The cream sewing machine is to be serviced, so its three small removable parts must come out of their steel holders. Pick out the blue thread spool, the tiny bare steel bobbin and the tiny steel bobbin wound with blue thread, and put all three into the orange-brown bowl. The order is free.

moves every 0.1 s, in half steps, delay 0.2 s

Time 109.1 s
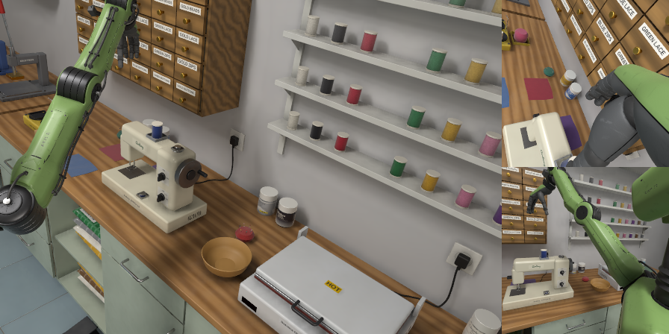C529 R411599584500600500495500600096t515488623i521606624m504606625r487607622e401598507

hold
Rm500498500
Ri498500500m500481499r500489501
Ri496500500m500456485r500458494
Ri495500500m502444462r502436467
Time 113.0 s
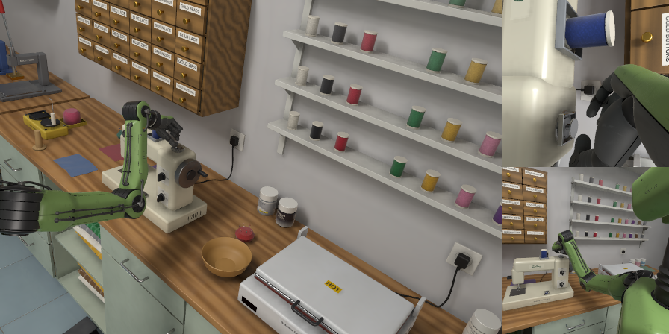C529 R460666576571571502497500600015t517526606i517568608m506544574r490540566e430687508

R500508500
R500502500500500500500
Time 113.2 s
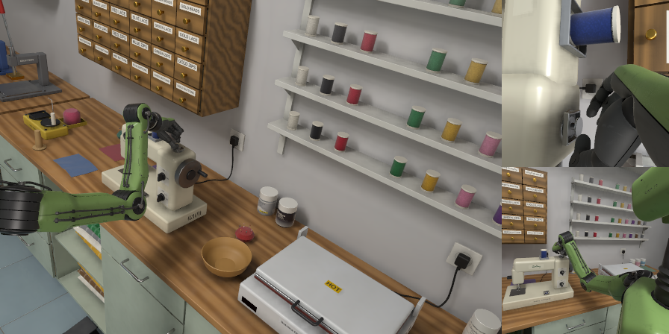C529 R460668576571571502498500600015t517526606i517568608m506544574r490540566e431688507

hold
Rt500505500i500495500
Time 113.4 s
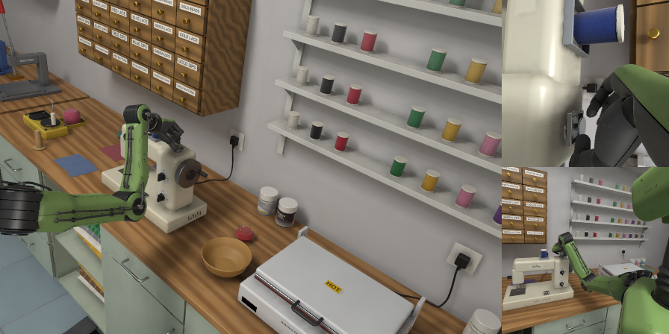C529 R460668576571570501498500600015t517526606i517568608m506544574r490540566e431689507

hold
Ri501495500
Ri501495500
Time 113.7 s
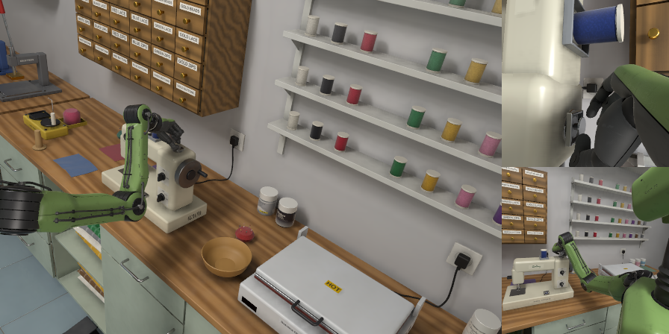C529 R460668576571570501498500600012t517528606i517565608m506543574r490540566e431689507

Ri500497500
Rt500499499i500498498r500500499
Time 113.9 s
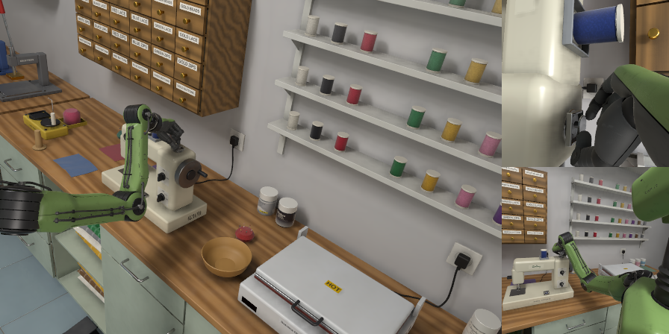C529 R460668576571570501498500600009t517530606i518563608m506543574r490540566e431689507

Rt501502498i501497497m500500497r500500497
Ri501497498
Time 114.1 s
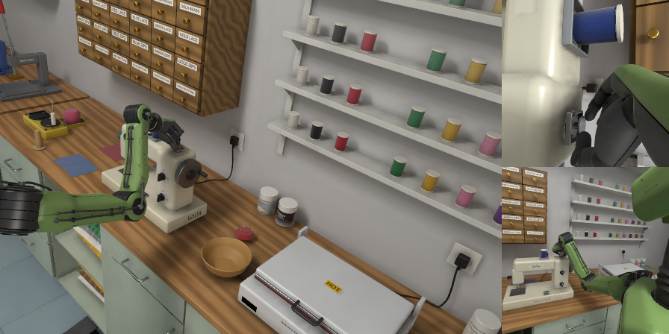C529 R460668576571570502498500600009t517529607i518562609m506543574r490540566e431689507

Rt501504499i501495499m500500497r500500497
R498496498m500500497r500500497
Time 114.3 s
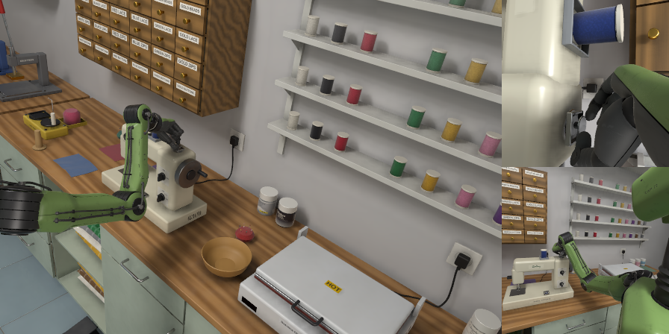C529 R460668576571571501498500600009t517529606i518562608m506543573r490540565e431689507

R500490500m500500497
R500486500m500500497r500500497
